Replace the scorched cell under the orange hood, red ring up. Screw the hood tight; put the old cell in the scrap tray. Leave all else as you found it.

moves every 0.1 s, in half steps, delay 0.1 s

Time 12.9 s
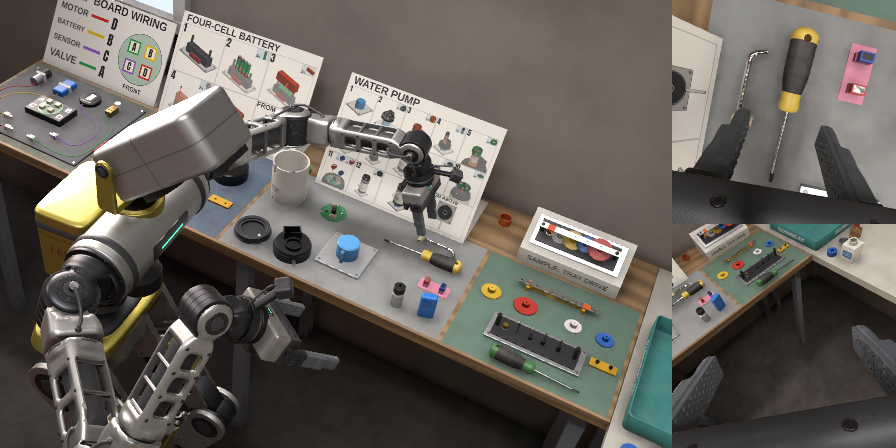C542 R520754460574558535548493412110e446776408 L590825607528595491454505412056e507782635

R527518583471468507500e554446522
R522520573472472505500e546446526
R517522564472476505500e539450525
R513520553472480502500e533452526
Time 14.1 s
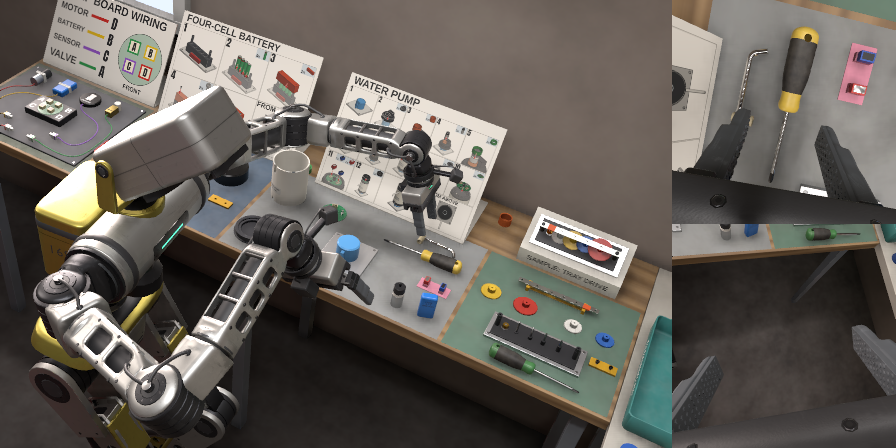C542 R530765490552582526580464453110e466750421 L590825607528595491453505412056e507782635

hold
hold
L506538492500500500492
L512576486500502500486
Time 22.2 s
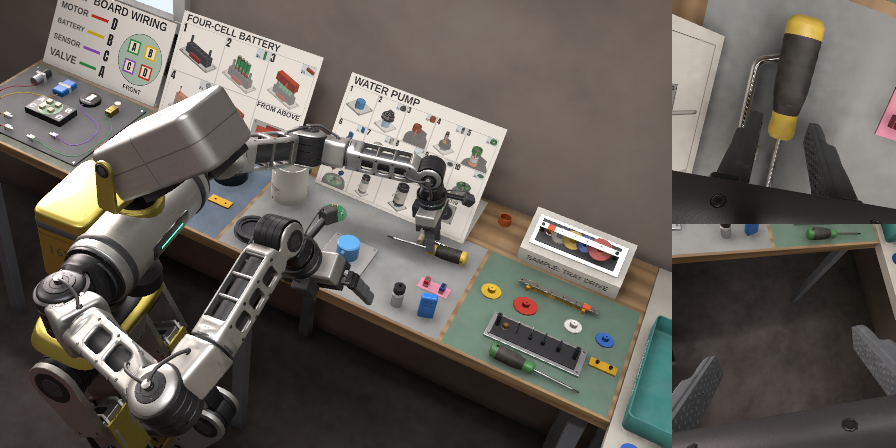C542 R530765490552582525581463453110e466750421 L597844610520598497461505408036e515788625

L506530500
L501514498
hold
hold
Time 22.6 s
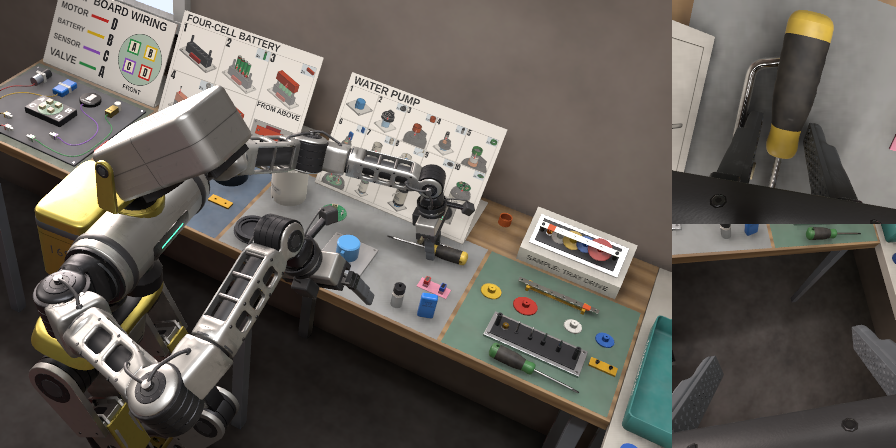C542 R530765490552582525581463453110e466750421 L598849609520598497461505408036e516790623

L502500501
hold
hold
L500500500500500500464
hold
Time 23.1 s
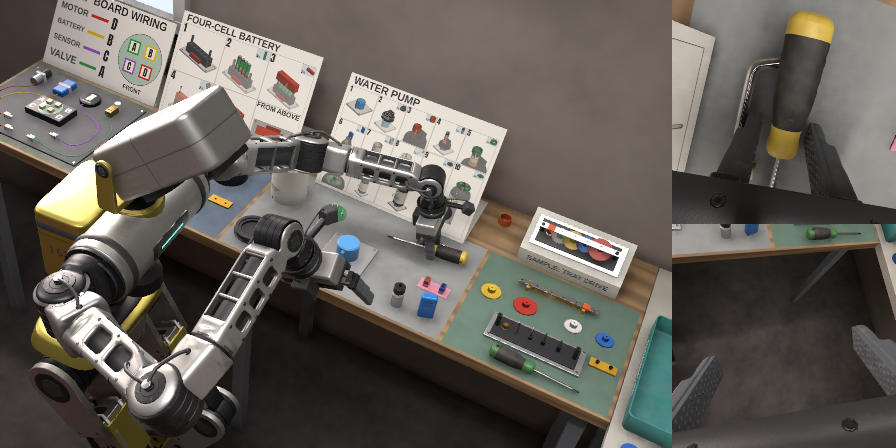C542 R530765490552582525581463453110e466750421 L598849609520598497461505408036e516790623

hold
hold
L500484500
L500456500
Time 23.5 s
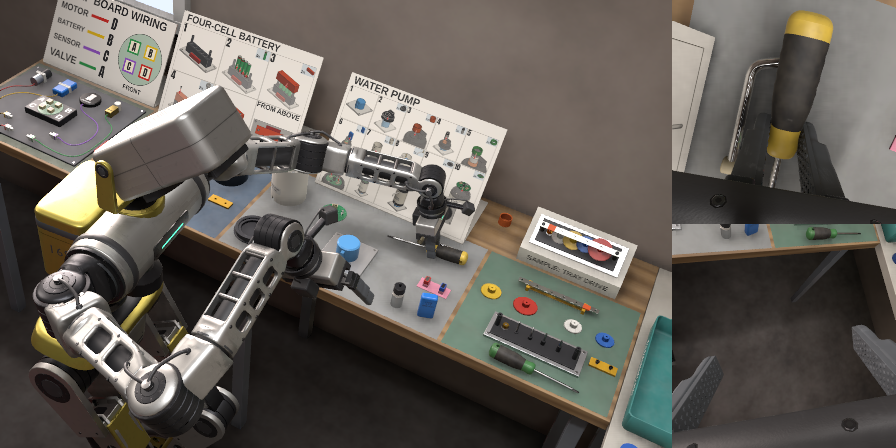C542 R530765490552582525581463453110e466750421 L598849609520598497461505408023e516790623

L500434500
L498430499
L500446500
L500476500
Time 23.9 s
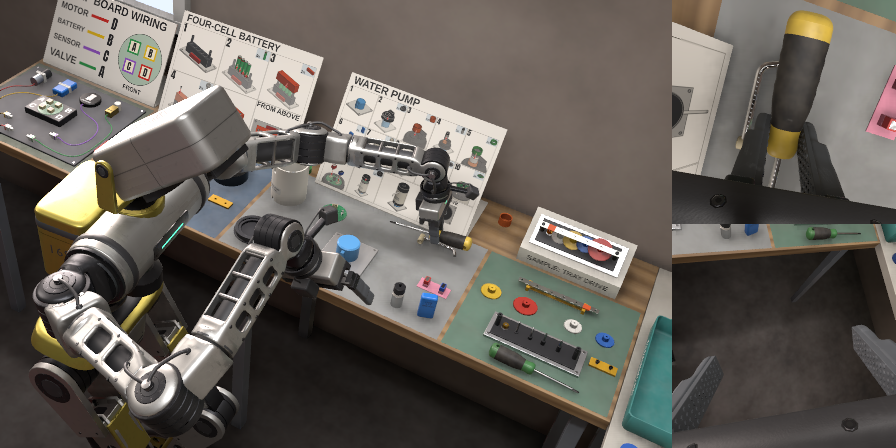C542 R530765490552582525581463453110e466750421 L598835609520598497461505408023e516786625

L500496500
hold
hold
L487466468490524502500
L472434437482546503500
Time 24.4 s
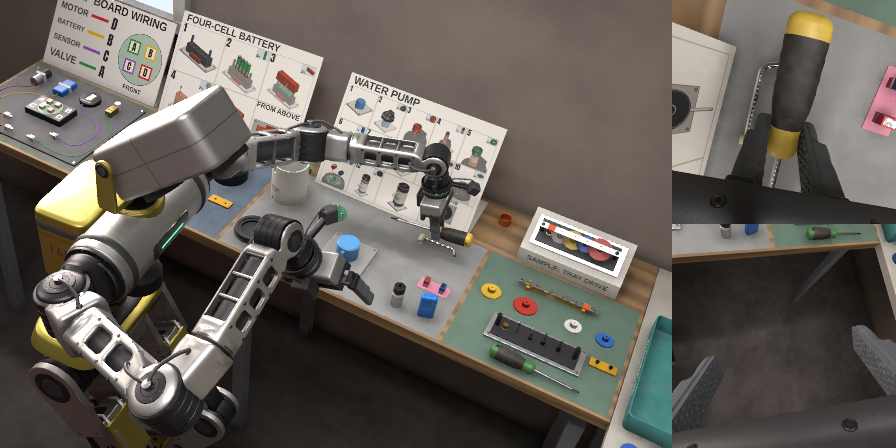C542 R530765490552582525581463453110e466750421 L598834610520598497461505408023e517785625

L465420426479554503500e500490503
L462424424476556503500
L463432419476554501500
L461440415477550496500
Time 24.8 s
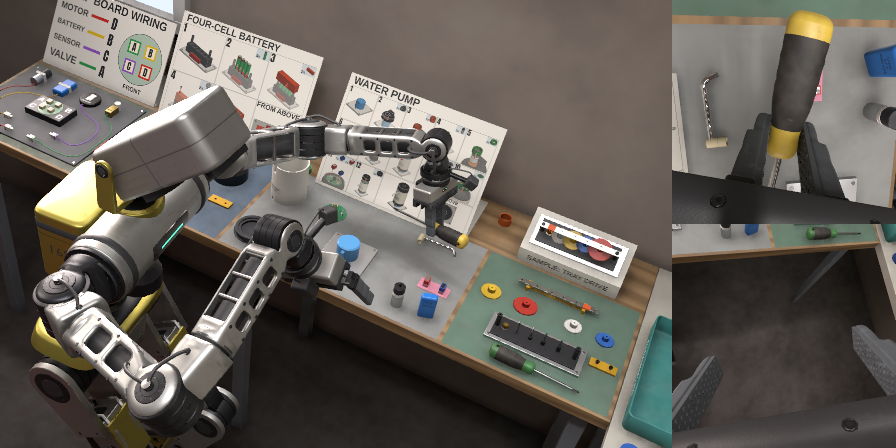C542 R530765490552582525581463453110e466750421 L592819595513596476430492429023e517783626

L458450410477546493500
L458458407475542489500
L456468406473538485500
L455474402473536485500
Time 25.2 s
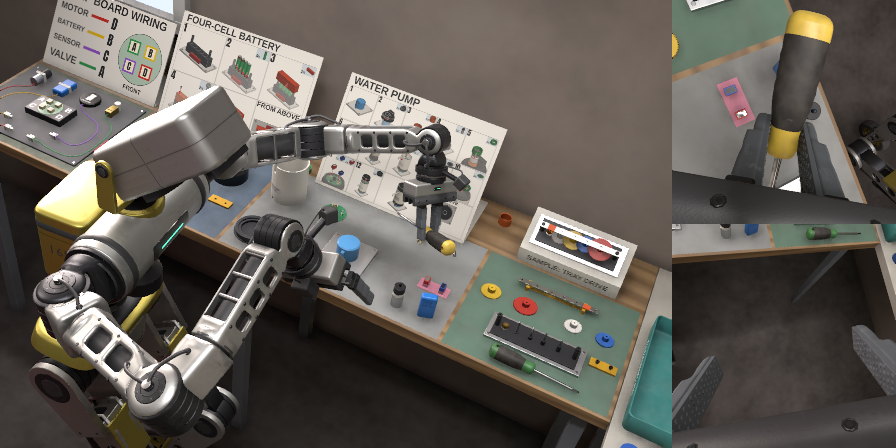C542 R530765490552582525581463453110e466750421 L583807575506590456409487460023e517783625

L454476399473536485500
L454474399472536484500
L453476400472534484500
L452474402473534482500
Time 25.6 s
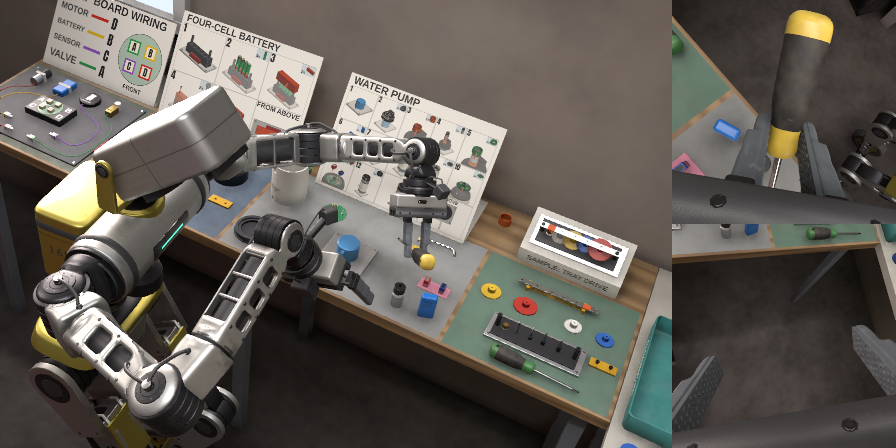C542 R530765490552582525581463453110e466750421 L573802553502578438401493488023e517787623

L452474402473536482500
L452474402473536482500e515536455
L453474403473534482500
L452474405473534482500
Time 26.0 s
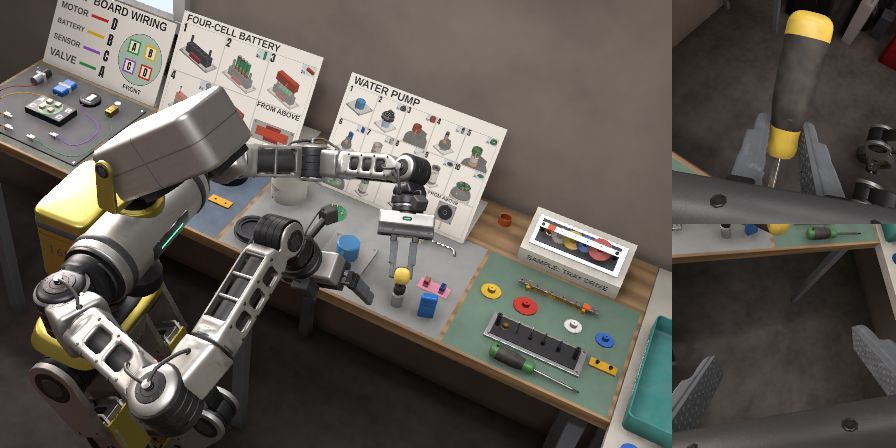C542 R530765490552582525581463453110e466750421 L563796531493565424401507515023e519794616

L451474403473536482500
L451474403474536484500
L451474406474534484500
L454476415474532484500
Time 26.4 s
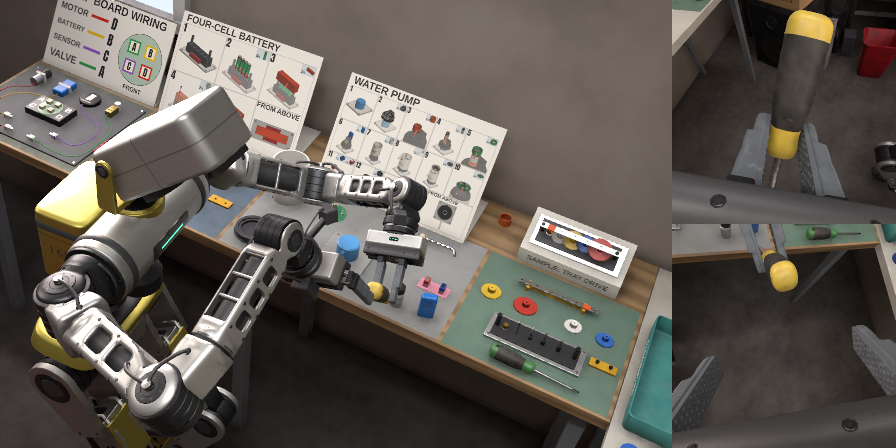C542 R530764490552582525581463453110e466750421 L553791510479551416411525538023e523800603

L471486447484520491500
L491496482494506498500
hold
hold
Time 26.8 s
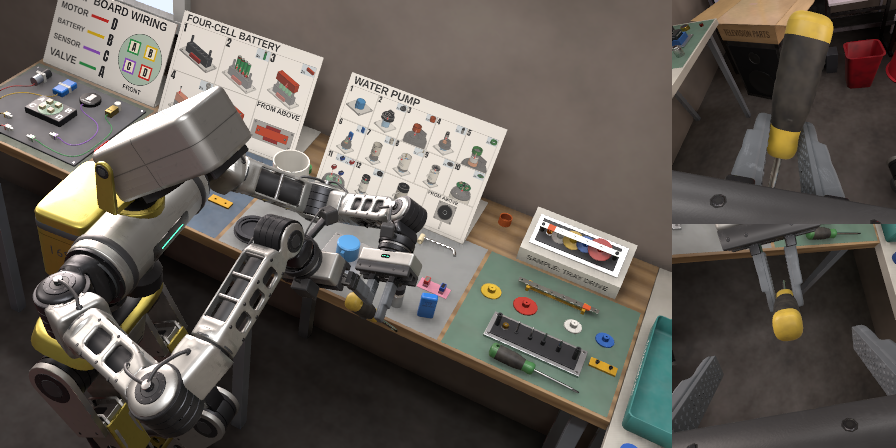C542 R530765490552582525581463453110e466750421 L546787498469542415420537547023e525802593

B499500500
B494500504
B485500512
B474499522
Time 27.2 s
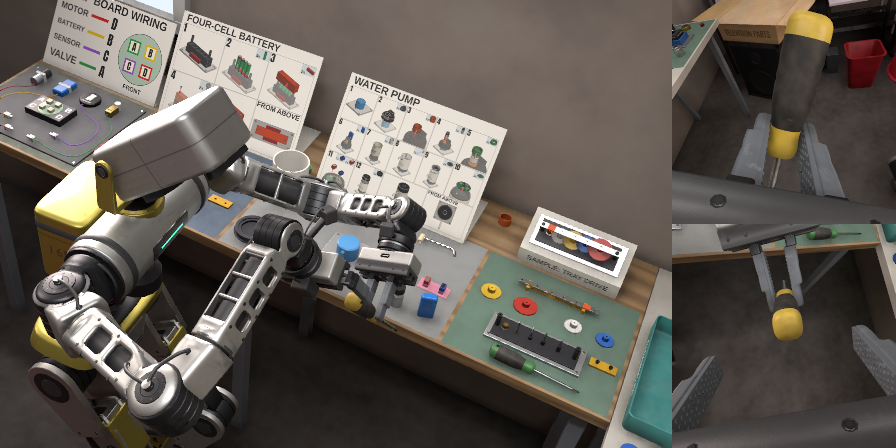C542 R529765491552582526581463454110e465750422 L546788499470542415420537547023e524802594

B464499530
R497498503 L497498503 B455499537
B447498544
B441497549
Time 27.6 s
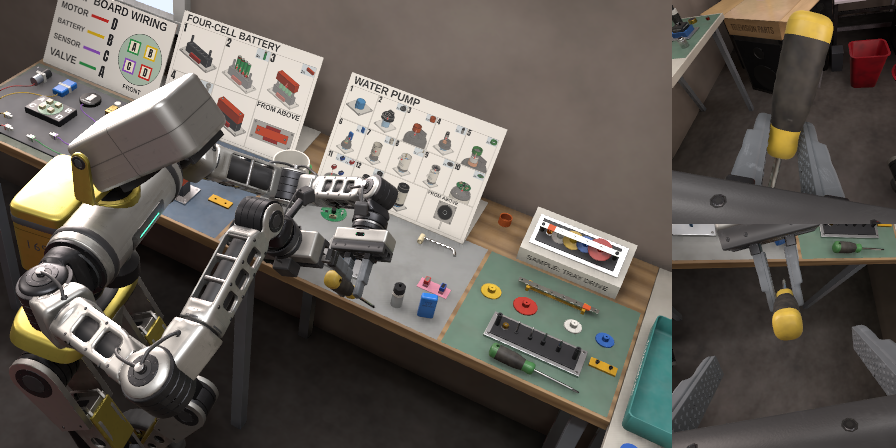C542 R519765505549582530584463461110e461750430 L535788514477542412416537540023e504802607

B437497552
B435497554
B434497555
L500498500 B435496555
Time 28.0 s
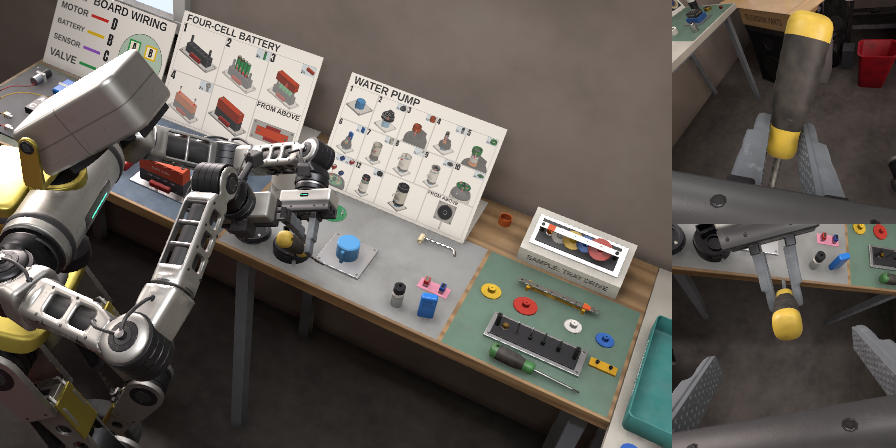C542 R496765529544582537590463475110e451750446 L510787540491542410411537526023e466802627

B437497552
B442497548
B448498543
B456498537
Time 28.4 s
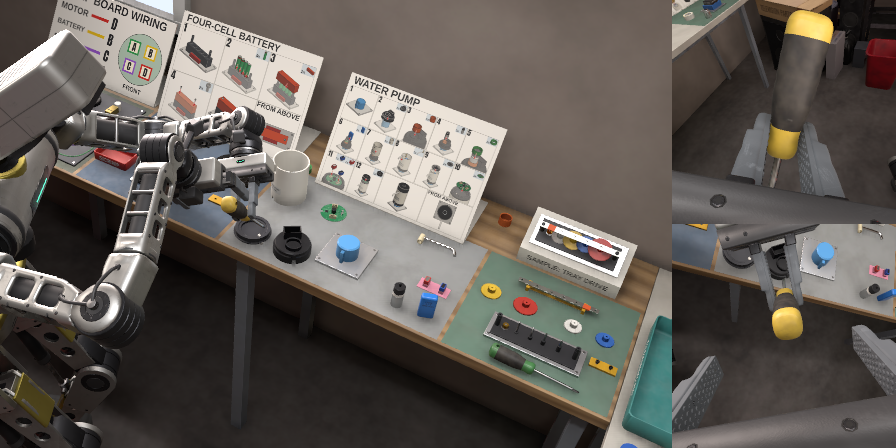C542 R469764548538582544592463489110e438750459 L481787562506542409408537511023e424802640

B465499530
L501502498 B475500522
B485500513
R504502498 L503502497 B495500505
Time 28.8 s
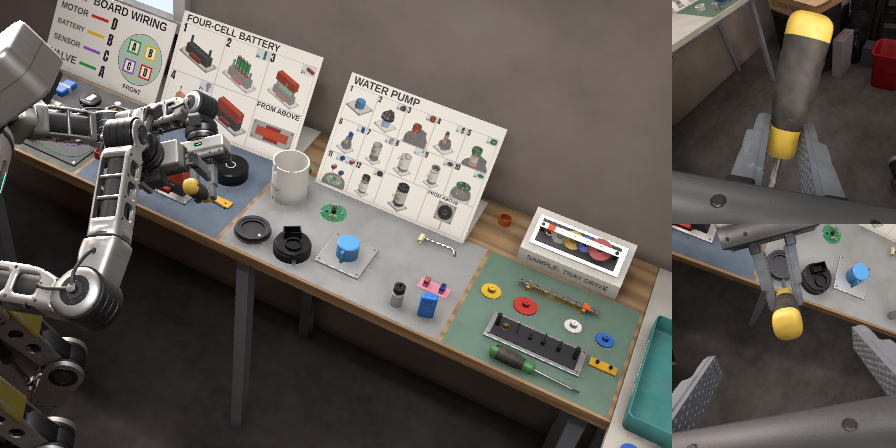C542 R452764558533582547593463498110e430750466 L463787572515542411407537502023e398802645

B502500507
B505500516
B508500527
R497498503 L499498504 B510500538
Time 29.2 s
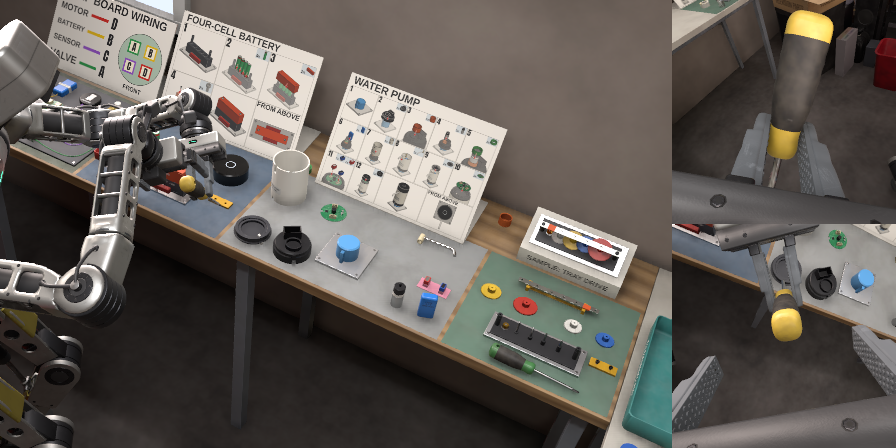C542 R452765560532582548593463501110e432750468 L462788575517542411407537500023e395802647

B512501547
B515501555
B517501562
B518501568
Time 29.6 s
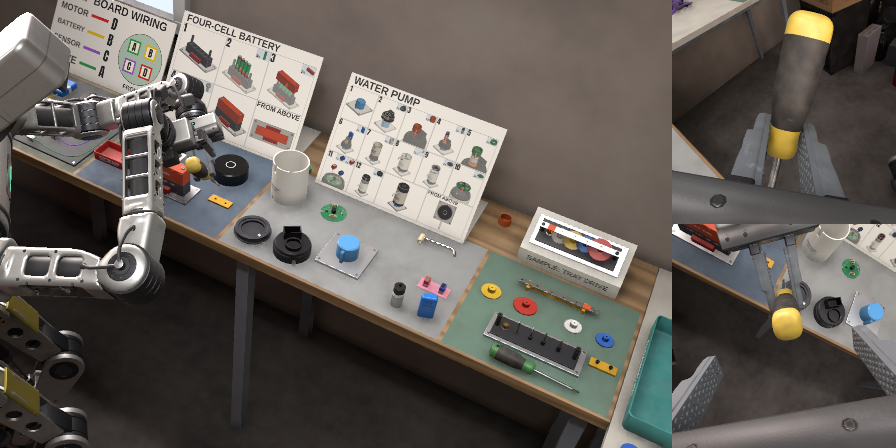C542 R454764577525582552592463514110e447750483 L462787593529542414408537487023e386802654

B520502573
R499500502 L499500502 B521502576
B521501578
B521501579
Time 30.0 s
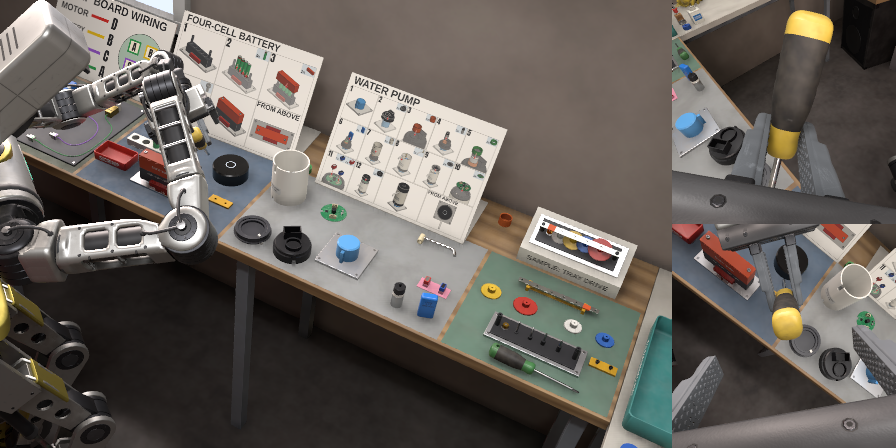C542 R452764602513582556587463534110e466750509 L457787620547542423413537467023e369802663

B522502578
R499500502 B521502575
B520501571
B518501567
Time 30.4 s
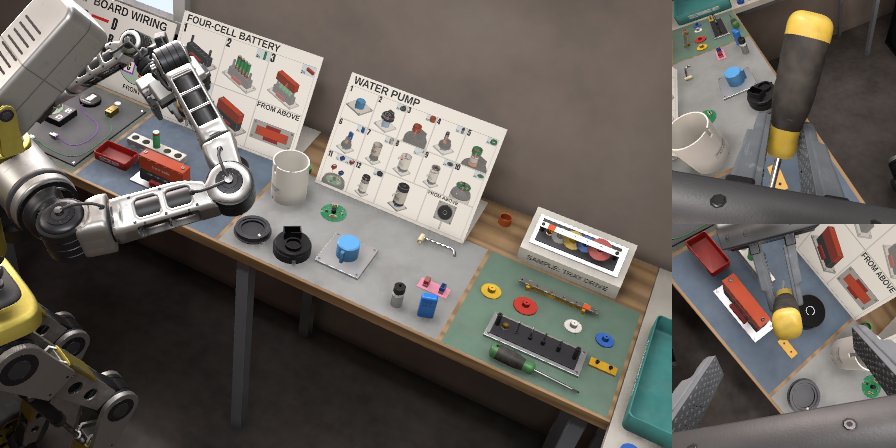C542 R445765629499582558576463553110e480750542 L445788647564542436423537447023e350802668

B516501560
B514501552
B512500544
R501500498 B509500534
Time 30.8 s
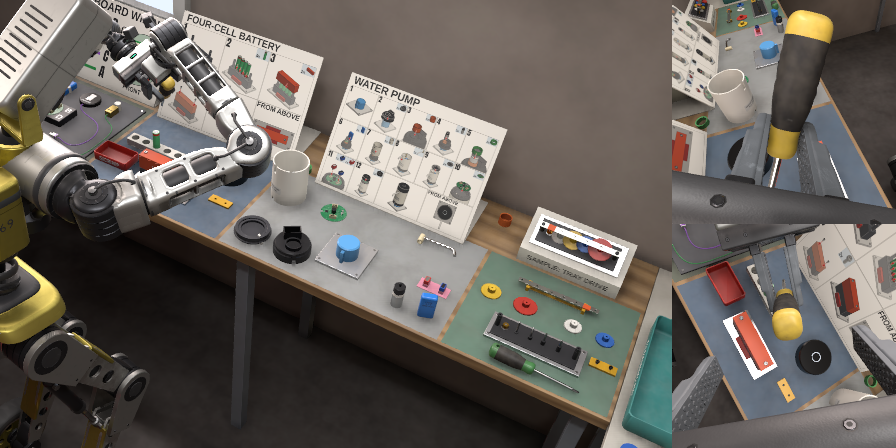C542 R434765648488582557565463566110e486750569 L431787666575542449435537434023e334802669

R503500497 L501500498 B507500524
B504500514
L503498497
L503498497
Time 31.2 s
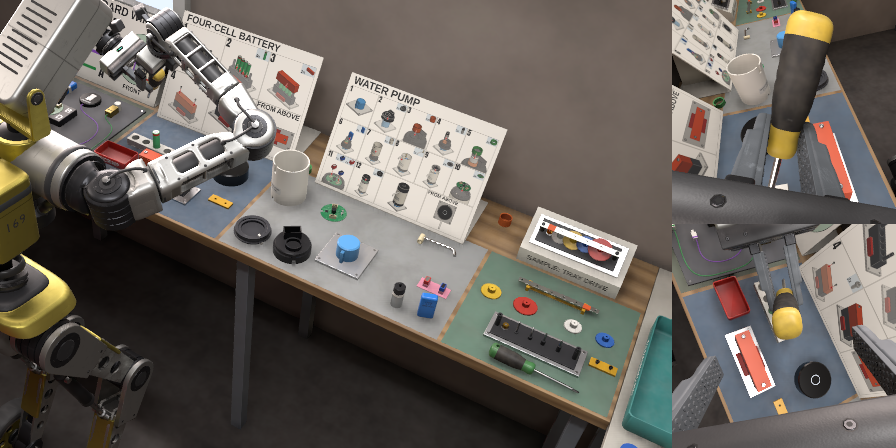C542 R429765656484582555560463571110e487750581 L424788673579542455440537429023e327802668

hold
hold
hold
hold
R495522522506496508460
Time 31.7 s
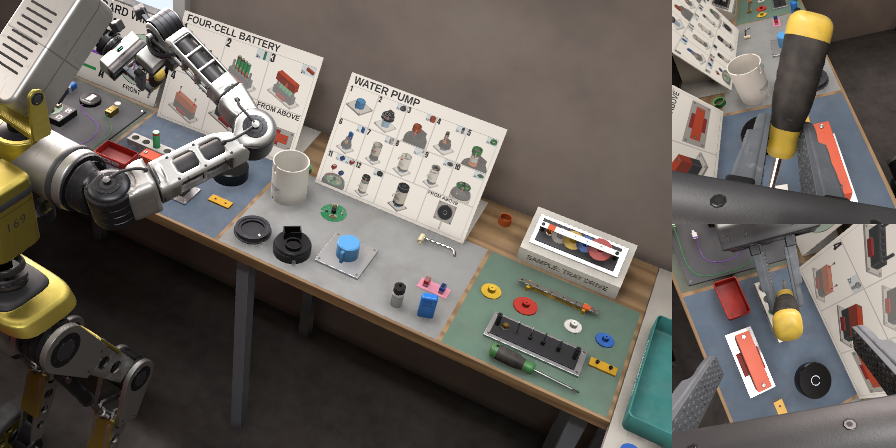C542 R429765655484582556560463571110e487750580 L425787673579542455440537429023e327802668

R488546545512494513460
R487556549509496511460
R484552544505498507477
R484550541
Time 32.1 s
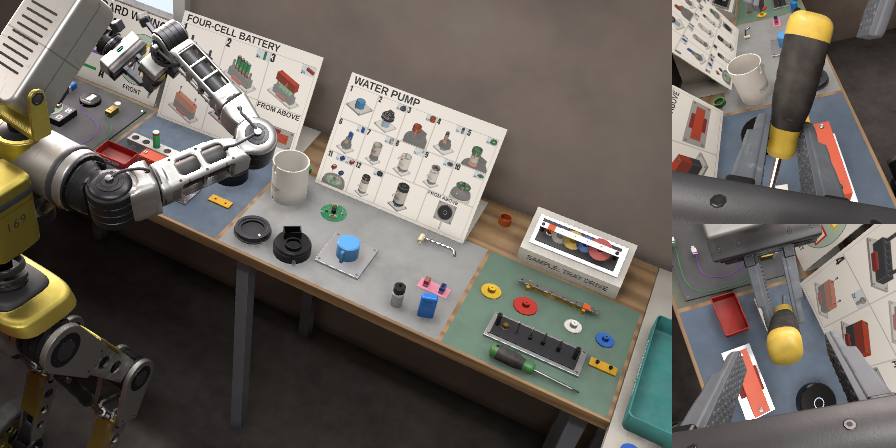C542 R427772663477577559560463571068e487757582 L425787673579542455440537429023e327802668

R488544537
R490528521
hold
R500500500
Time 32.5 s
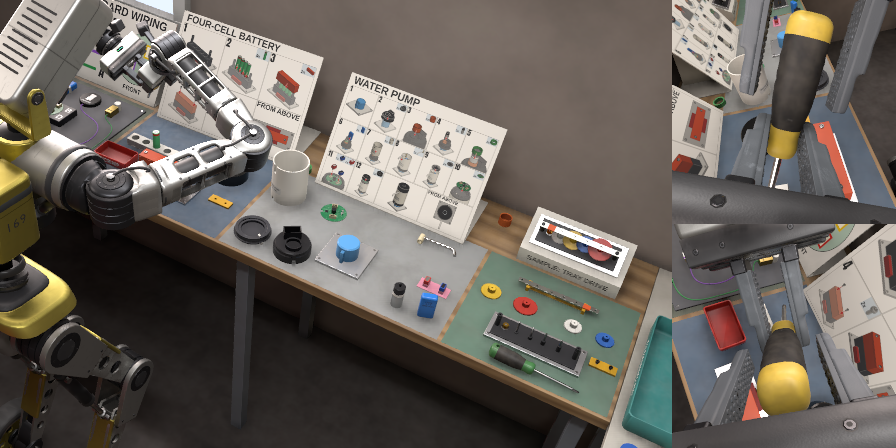C542 R424781670476576560560464571054e484762587 L425787673579542455440537429023e327802668

R500500500500500500460
R500500500500500500460
R500500500500500500460
R500500500500500500471
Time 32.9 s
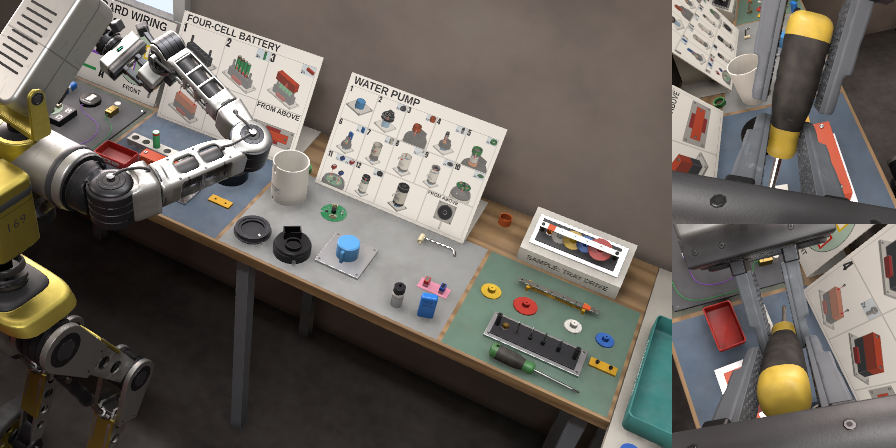C542 R424782670476576560560463571029e484762587 L425787673579542455440537429023e327802668

hold
hold
L500500500500500500527
hold
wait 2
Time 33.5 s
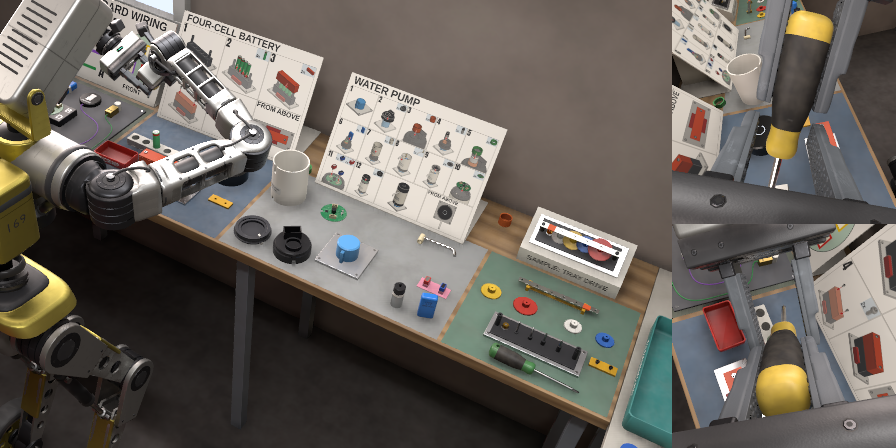C542 R424782670476576560560463571029e484762587 L425787673579542455440537429050e327802668

L481490510
L447474529
L422478537497496503500
L417504524491494508500
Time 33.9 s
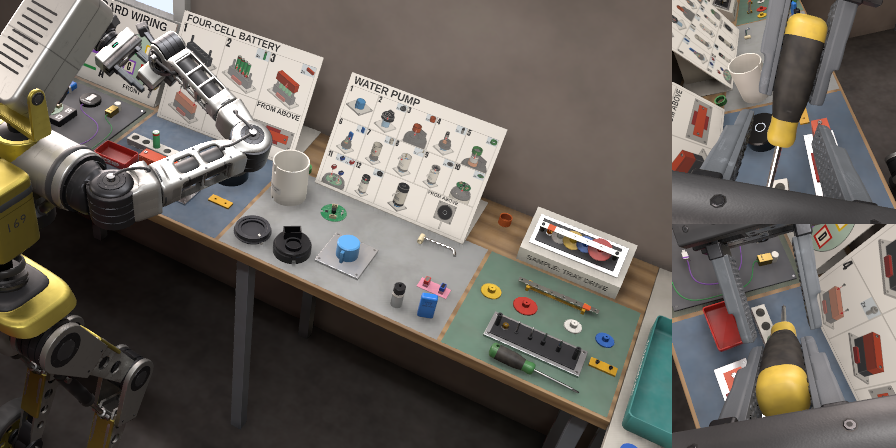C542 R424782670476576560560464571029e484762587 L420785676579542455440537429050e324800669

R500500497495514503500 L423534508484492510500
R495502493483540511500 L430554496481488513500
R492502491473558517500 L445568485481488513507
R492502491470564517500 L467576474481488513500
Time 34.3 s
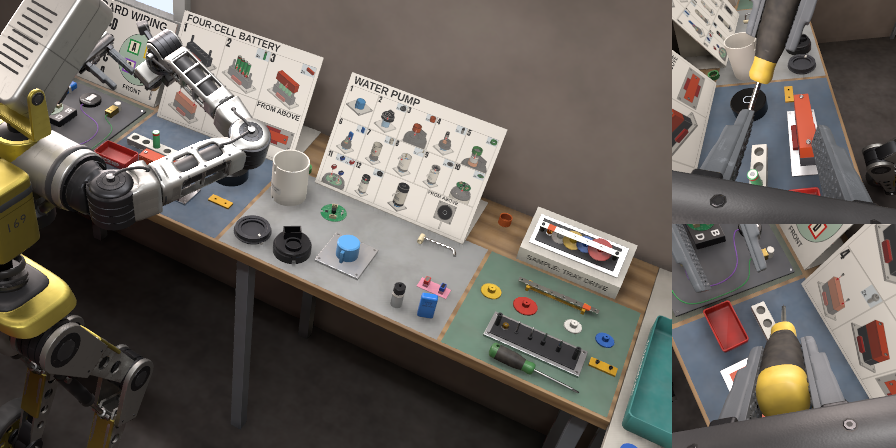C542 R424782670481579558571470564029e483760589 L403790678579543457443525422050e308802665

R493504489472566518500 L488584464483488511512
R492504488470566520500 L506590455485490511500
R489504485466574521500 L517594452485490511511
R486506483462586523500 L523594451485490511500
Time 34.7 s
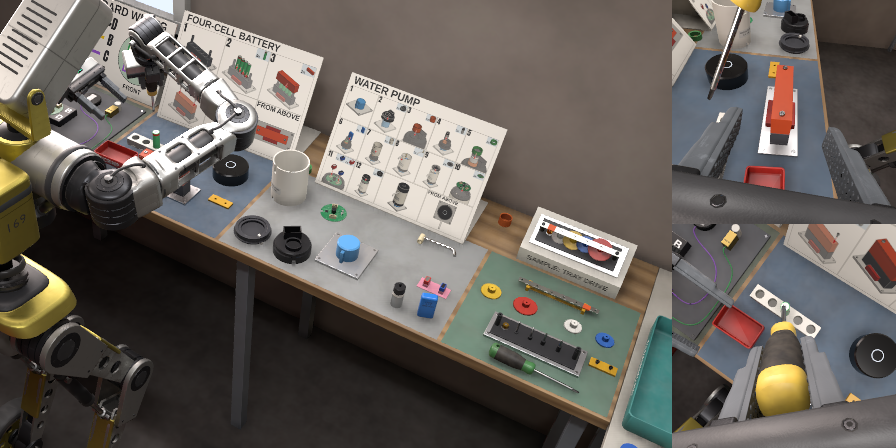C542 R422783667495589545596493526029e476755596 L399808671579545458449510415069e299807656

R484506481461588522500 L519570461489494507500
R486506483465580520500 L510532482495498503500
R488508487472568515500
R491510489478556510500e479480509
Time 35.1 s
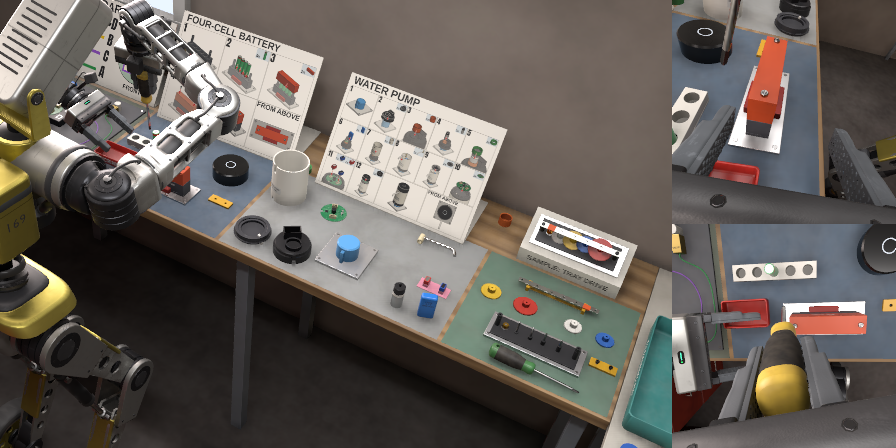C542 R419784663500598518593507463029e466752603 L403823663579545458453500412080e298812651

R492514491482548506500e485480506
R496522492483548501500e484494510
R498522493486538498500
R501512498
